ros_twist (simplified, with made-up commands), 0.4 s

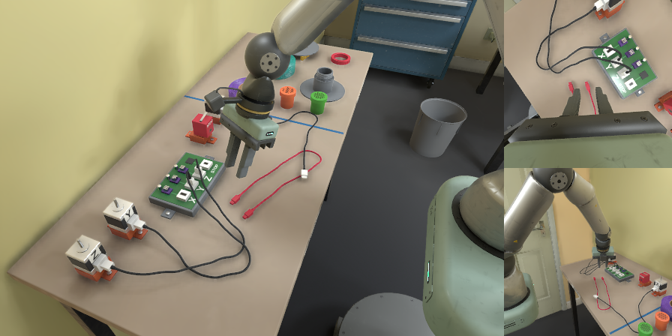R 520 44 98, 16 30 -94, 88 -48 0, 29. Camera 300 488 578, 28 -66 -70, -92 -38 -1

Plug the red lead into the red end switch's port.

twist: {linear: {x: 0.000, y: 0.006, z: -0.097}, angular: {x: -0.01, y: -0.01, z: 0.52}}
gripper: {position: 0.029}
